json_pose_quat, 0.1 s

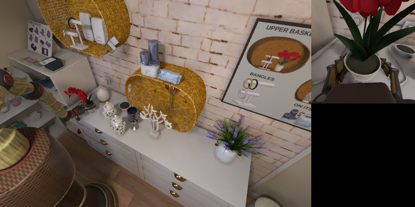R 680 323 65, 94 1 -35, 6 -99 15, 89. Base. Camera 65 -723 1113, 63 33 -70, 47 -88 0
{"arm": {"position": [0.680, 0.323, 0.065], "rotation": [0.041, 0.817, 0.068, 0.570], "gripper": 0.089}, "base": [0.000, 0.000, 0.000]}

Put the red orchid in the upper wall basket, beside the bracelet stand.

{"arm": {"position": [0.680, 0.323, 0.076], "rotation": [0.042, 0.817, 0.068, 0.571], "gripper": 0.079}}
